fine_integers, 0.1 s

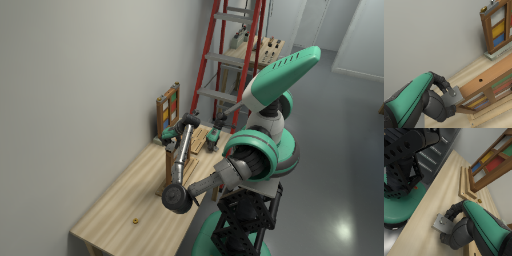R 307 -319 15, 0 0 -100, 14 99 0, 32, tips 14 23 124, 23 69 126, 6 70 125, -9 40 59, -21 39 54. L 401 100 335, -1 -2 -100, -100 -3 1, 32, tips 14 -22 124, 23 -69 125, 6 -69 124, -10 -43 56, -22 -41 51. Base. Camera -33 886 1158, 30 -72 -62, -90 -43 5
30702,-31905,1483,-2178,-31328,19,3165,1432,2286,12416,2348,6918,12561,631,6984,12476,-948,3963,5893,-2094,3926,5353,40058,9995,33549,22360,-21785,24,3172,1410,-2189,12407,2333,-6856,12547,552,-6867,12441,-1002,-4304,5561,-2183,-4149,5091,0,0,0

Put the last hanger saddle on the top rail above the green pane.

30738,-31904,1493,-2183,-31339,36,1669,1653,4364,11842,2202,5714,12278,543,6125,12183,-948,4063,5693,-2094,4026,5153,40072,9987,33219,22360,-21785,25,1686,1564,-4173,11911,2205,-5882,12250,559,-6062,12186,-1015,-4332,5540,-2111,-4072,5156,8,5,1
